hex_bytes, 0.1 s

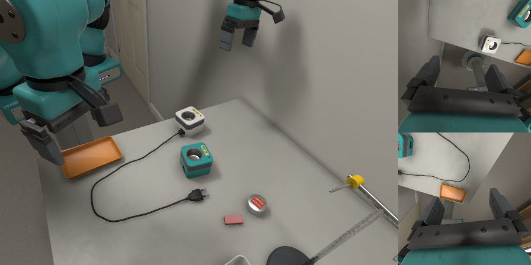R -168 274 267, 2 100 0, -42 1 -91, 94. L 144 250 675, -1 100 -10, -75 -7 -66, 94. Camera 524, 8 68 73, 99 -11 0

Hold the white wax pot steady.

8246BC89880D8006E10007F58478D479386C976000
